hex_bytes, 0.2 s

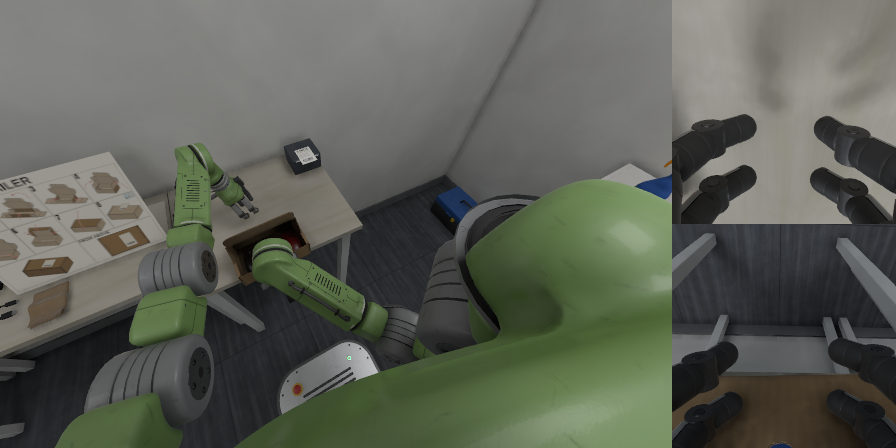R -167 668 271, -17 94 29, -86 0 -51, 55, tips 18 -35 146, 18 35 146, -18 36 146, -18 -36 146. L -305 641 504, 19 96 19, -50 -7 86, 35, tips 19 26 146, 18 -25 146, -18 -26 147, -18 26 146. Base. Camera 1480, 0 83 56, 100 0 0

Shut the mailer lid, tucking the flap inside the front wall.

74F7FD83780880381B9158008008008008008008008008008008008008017F47EA800800800B94800800800800800800800800800800800800800800800
